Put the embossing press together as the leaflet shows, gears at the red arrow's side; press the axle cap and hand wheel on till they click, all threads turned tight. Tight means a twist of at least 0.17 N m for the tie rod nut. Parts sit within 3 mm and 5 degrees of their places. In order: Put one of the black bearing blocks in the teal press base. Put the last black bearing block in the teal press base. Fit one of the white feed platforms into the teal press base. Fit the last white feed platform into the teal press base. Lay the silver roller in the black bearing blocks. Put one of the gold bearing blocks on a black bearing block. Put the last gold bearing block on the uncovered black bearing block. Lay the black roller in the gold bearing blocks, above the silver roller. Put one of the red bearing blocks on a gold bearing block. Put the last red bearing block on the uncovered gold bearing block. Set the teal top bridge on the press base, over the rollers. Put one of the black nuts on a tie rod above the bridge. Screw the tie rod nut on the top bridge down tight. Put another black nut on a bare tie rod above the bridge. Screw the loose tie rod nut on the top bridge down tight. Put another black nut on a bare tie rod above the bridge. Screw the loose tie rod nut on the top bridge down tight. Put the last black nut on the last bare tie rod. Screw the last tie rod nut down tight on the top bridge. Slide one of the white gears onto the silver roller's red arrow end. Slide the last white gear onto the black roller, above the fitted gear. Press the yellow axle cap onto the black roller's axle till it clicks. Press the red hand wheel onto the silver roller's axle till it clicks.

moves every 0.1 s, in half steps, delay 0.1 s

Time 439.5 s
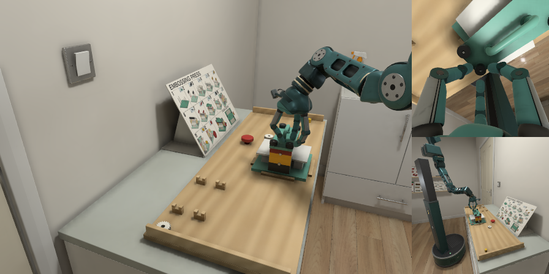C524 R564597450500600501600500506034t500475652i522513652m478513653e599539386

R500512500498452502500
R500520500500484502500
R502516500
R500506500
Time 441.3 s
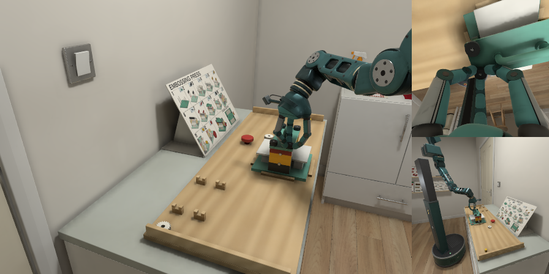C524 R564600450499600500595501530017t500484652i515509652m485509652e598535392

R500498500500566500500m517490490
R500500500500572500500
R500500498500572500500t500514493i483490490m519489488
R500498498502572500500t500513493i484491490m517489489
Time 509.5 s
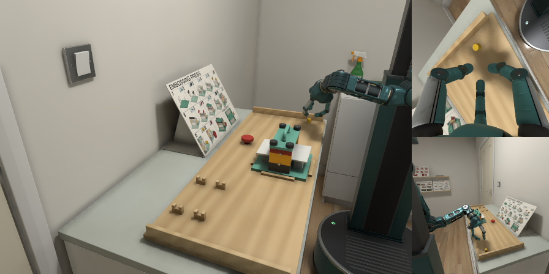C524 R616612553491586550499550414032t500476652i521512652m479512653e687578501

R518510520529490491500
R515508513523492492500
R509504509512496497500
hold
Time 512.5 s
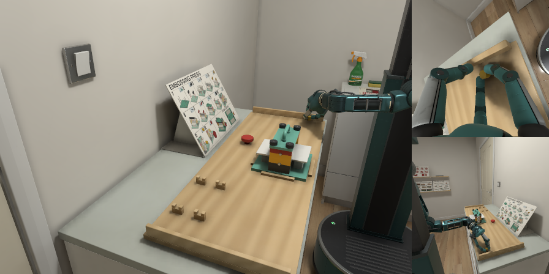C524 R619620566492575566508567426022t500476652i515508656m485509656e688578501

R479468468477504508500
R474484459469506509500
R470490455465504509500
R468492455465504509500
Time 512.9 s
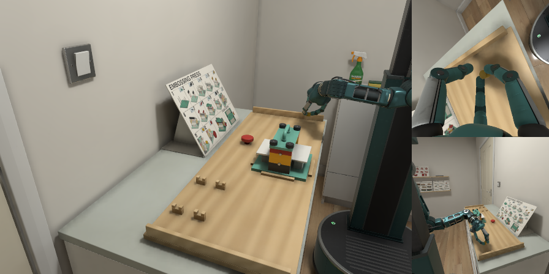C524 R614614558489586550502551414022t500476652i515508656m485509656e684577502

R470494455465506511500
R470492453465506511500
R472492455465504509500
R470494455465504511500
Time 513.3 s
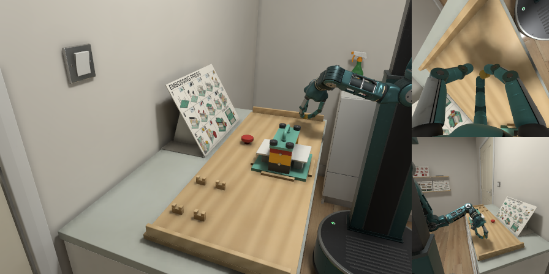C524 R607612547484595527496526404022t500476652i515508656m485509656e678576503

R470494455465504511500
R472494455465504511500
R472494455467506511500
R470494455467506509500
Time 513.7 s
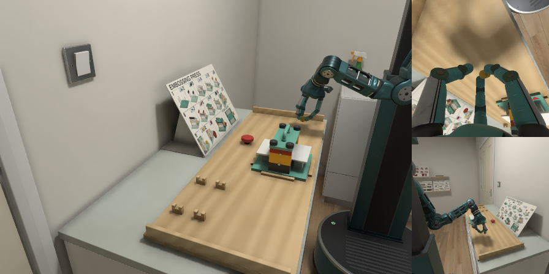C524 R601611537477597504492503400022t500476652i515508656m485509656e674575504

R470494455465504509500
R472496455465504511500
R472494455465506511500
R472494453465504511500
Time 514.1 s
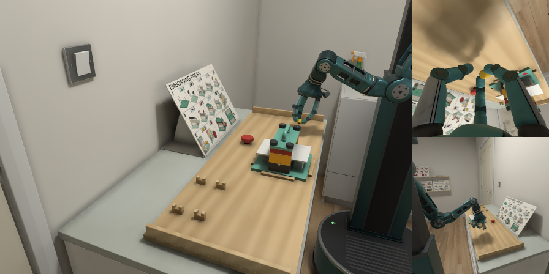C524 R594610526470593481489476403022t500476652i515508656m485509656e670574506

R470496453465504511500
R470496455465506511500
R472496455465506511500
R472498455467504511500
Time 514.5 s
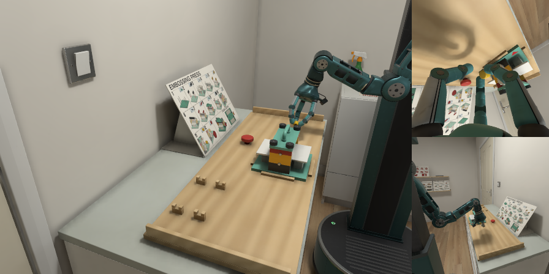C524 R587609514461581456488448416022t500476652i515508656m485509656e668573508

R474500459469504509500
R479506466473504507500
R488512477483502506500
R495516489492500503500
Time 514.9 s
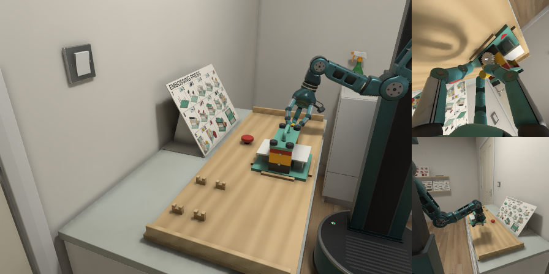C524 R582609506455568442489431428022t500476652i515508656m485509656e667573508

R498512498
hold
R500500500
hold
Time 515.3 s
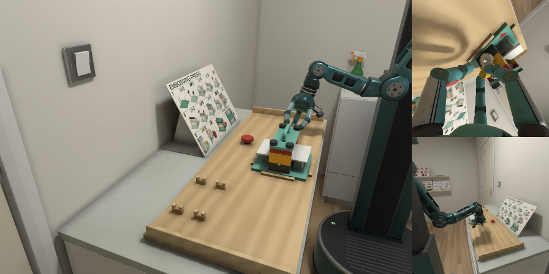C524 R581611504454565439490428431022t500476652i515508656m485509656e668573508

hold
R499498494504502498500
R497496490506502499500
R495498487504500498500
R495500487
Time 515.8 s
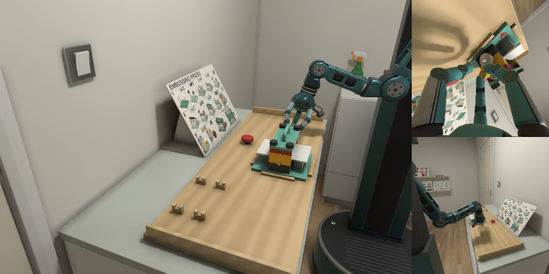C524 R581610503454567441489430429022t500476652i515508656m485509656e668573507

R495500489
R497500490
R497500492
R497500492
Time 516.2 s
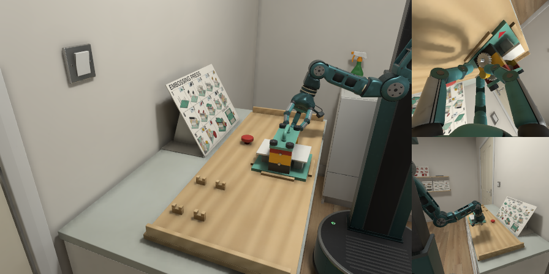C524 R580611500455567442489431429022t500476652i515508656m485509656e667573506

hold
hold
hold
R497500494
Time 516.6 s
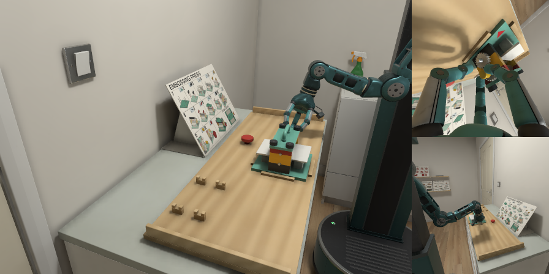C524 R579611500455567442489431429022t500476652i515508656m485509656e667572506

R495500489
R495500489
R495500489
R497498490
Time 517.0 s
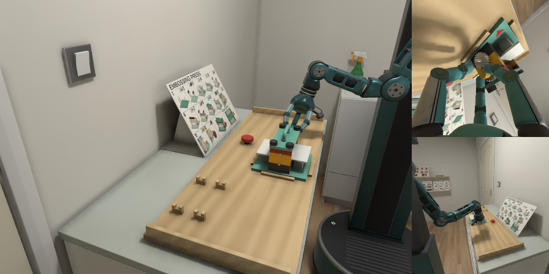C524 R578611498455567442489431429022t500476652i515508656m485508656e666572506

R495498489
R493500485
R494500483
hold
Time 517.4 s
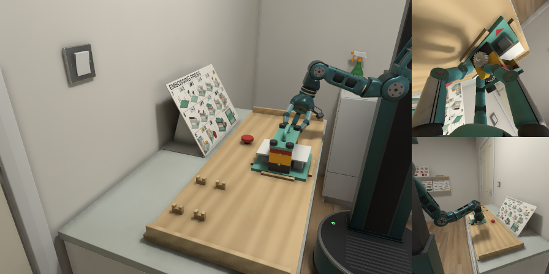C524 R578610497455568442489431428021t500476652i514508656m486508656e666572505

R495500485
hold
hold
R493500485
hold
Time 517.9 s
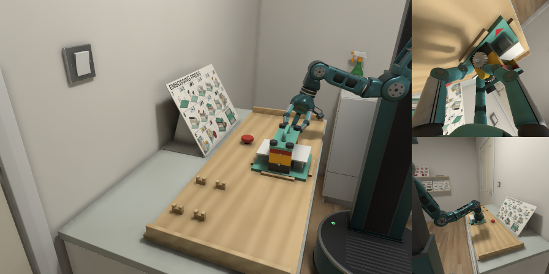C524 R578610497454568442488431428021t500476652i514508656m486508656e666572505

hold
R497500494
R502500502
R503500506
R503500508
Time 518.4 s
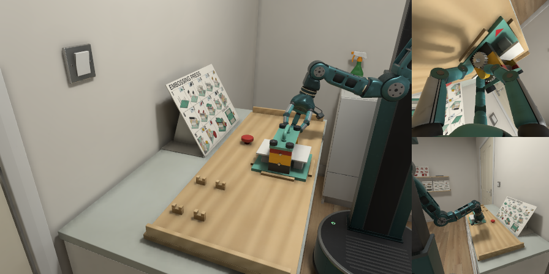C524 R578610497455567442489431429022t500476652i515508656m486508656e666572505

R503500508
hold
hold
R500500498
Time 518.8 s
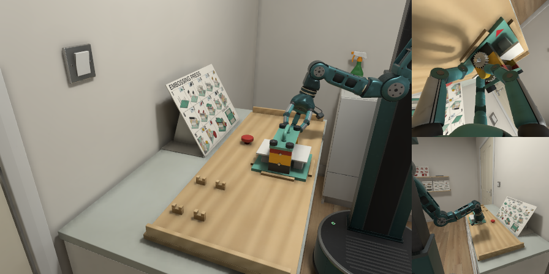C524 R578610498455567441489431429022t500476652i515509656m486508656e666572506

R499500494
R499500494
hold
R498500498
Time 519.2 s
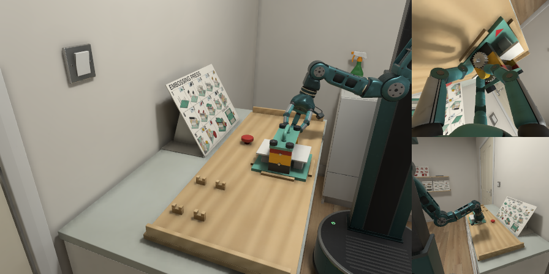C524 R578611497455567442489431429022t500476652i515508656m486508656e666572506

hold
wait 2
Ri509505500m491505500
hold
Ri508505499m492505499
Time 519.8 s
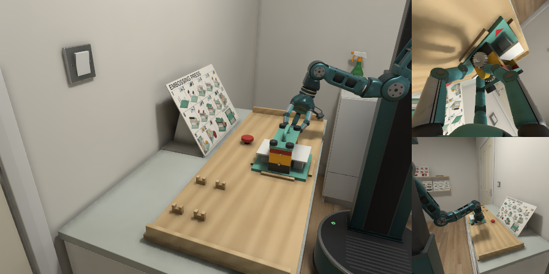C524 R578611497455567442489431429022t500476652i515509656m485508656e666572506

Ri506503499m495503499
Ri501501498m499501498
Ri499500498m500500498
hold
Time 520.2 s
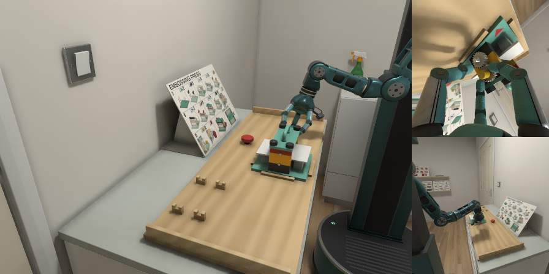C524 R578610497455567442489431429033t500476652i522513653m478513654e666572505

Rm500500499
Rm500500499
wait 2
R507496513
R512494525
R508496519
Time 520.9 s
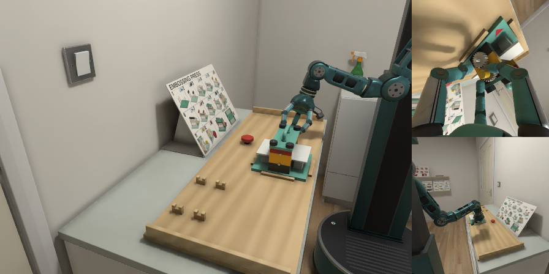C524 R579610499455567442489431429033t500476652i522513653m478513653e667572506

hold
hold
hold
hold
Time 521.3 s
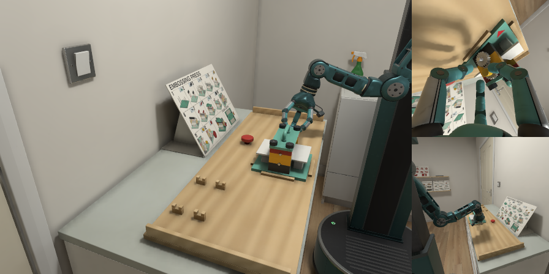C524 R580610500455567442489431429033t500476652i522513653m478513653e667572507

R503476510502498500500t500497500i502501499m498501500
R504456518504496502500t500492500i507504499m493504500
R496456516512492503500t500486500i511507500m489507500
R487466507520486506500t500485500i513508500m487508500
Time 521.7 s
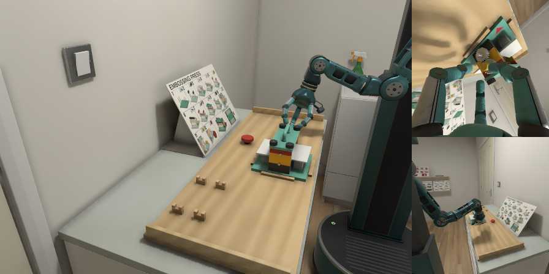C524 R580604503455568443491433427042t500471652i525514652m475514653e665572507

R480476500523480508500
R476486500527480509500
R478490502529480509500
R478490504529478511500
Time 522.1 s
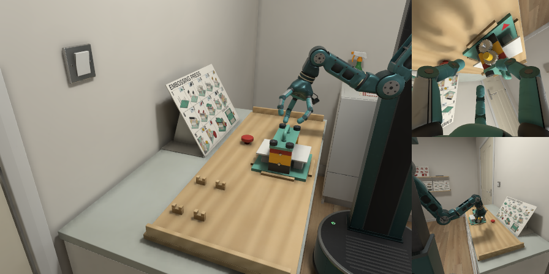C524 R576599504458576450506448415067t500458652i536521652m464521653e661570506

R478490504529478511500
R478492502529480509500
R478494502529480509500
R478496502529478511500
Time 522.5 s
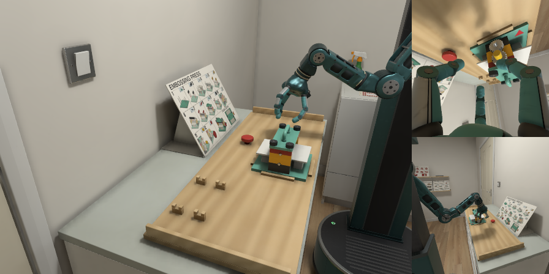C524 R571598505460583461524469408068t500458652i537521652m463521653e658569504

R478498502529478511500
R480500502527480511500
R480504502527480511500
R478508502529478511500
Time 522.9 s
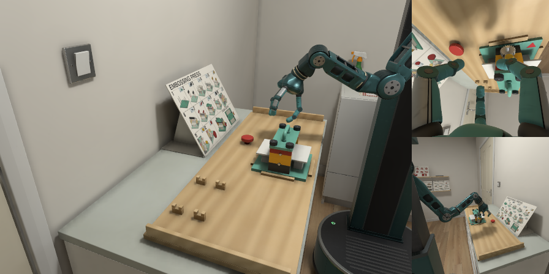C524 R566598506459587473541491409068t500458652i537521652m463521653e659569501

R478510502529478511500
R480510504529480509500
R480510504529480511500
R480512502529480511500
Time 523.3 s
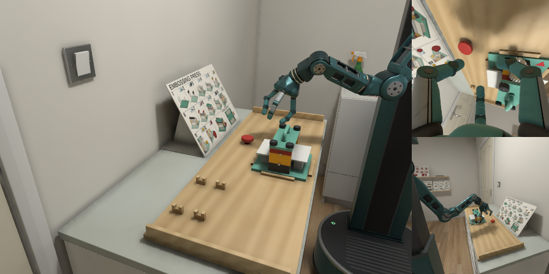C524 R561600507456589486555515418068t500458652i537521652m463521653e660570500

R480512502529480511500
R478512502529478511500
R478512502527478511500
R480512502527480511500
